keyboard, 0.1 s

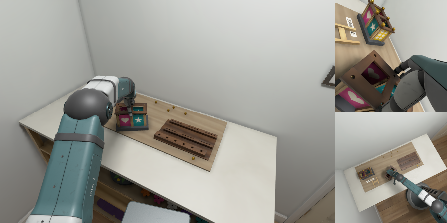R -167 600 780, 9 100 2, -10 -1 100, 64, tips 15 -7 124, 15 99 125, 6 44 67. Base. Camera 724, 3 62 79, 100 -4 0

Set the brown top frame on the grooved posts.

> f2 x15
